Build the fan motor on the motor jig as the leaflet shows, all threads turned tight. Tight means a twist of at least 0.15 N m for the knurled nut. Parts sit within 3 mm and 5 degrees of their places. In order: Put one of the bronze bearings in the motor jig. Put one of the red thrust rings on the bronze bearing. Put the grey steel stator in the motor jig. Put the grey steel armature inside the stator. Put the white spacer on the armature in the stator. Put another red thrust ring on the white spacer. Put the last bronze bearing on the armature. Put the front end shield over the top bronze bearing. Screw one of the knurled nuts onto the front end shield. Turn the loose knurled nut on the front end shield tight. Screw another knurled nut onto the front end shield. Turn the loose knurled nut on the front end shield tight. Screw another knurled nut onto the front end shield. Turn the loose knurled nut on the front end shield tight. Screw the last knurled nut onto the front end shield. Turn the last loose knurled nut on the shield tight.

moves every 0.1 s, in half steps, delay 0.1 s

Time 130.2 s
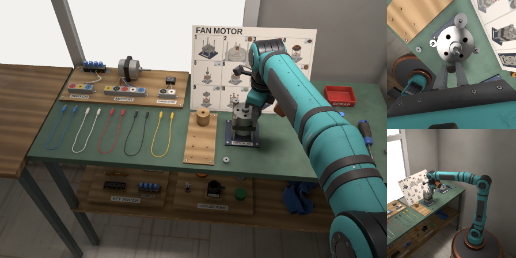C549 R550688428500600500549500587020

hold
R501496497500452500510
R501496497500406500500
R501496497500366500500
R501496497500350500500
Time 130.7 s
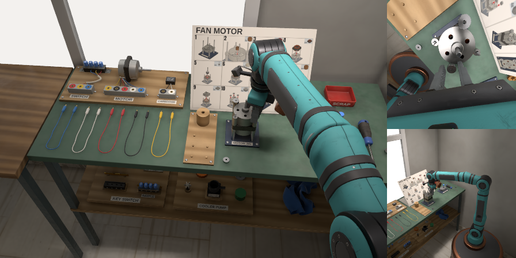C549 R550688428500600500535500594030

R500496498500346500500
R500498498500344500500
R500498498502344500500
R501498498502344501500
R502498497502344501500
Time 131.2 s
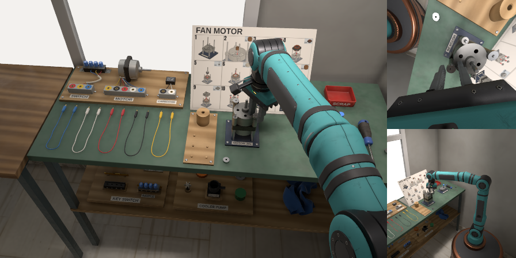C549 R550687429500600500438500579030

R500496497500344500500
R501498497500344500500
R501496498500344500500
R502498498502344500500
R500498498502344500500
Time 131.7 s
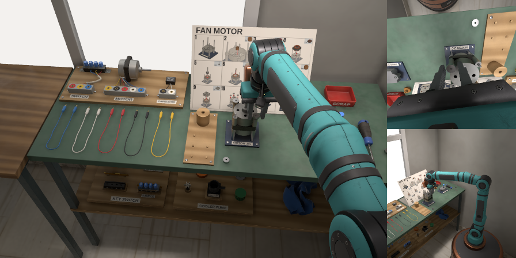C549 R550687429500600500401500486030

R501498498502344501500
R499496497500344500500
R500496497500344500500
R501496497500344500500
R501498497500344500500
